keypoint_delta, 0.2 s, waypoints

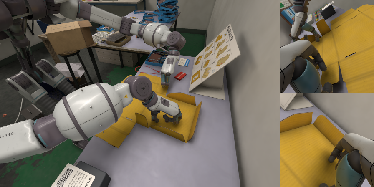R 94 515 337, 1 100 -1, 99 -1 -15, 39, tips 21 17 147, 21 100 149, 8 54 93. L 125 503 589, -3 99 -11, 31 11 94, 19, tips 24 -29 135, 26 -84 135, 9 -54 93. Base. Camera 533, -4 70 72, 100 5 0

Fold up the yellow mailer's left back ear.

R502522499490499501499502500t498501500i501502501m500500500 L493478480493498486503502515t502493497i500500501m500500500 B500500500
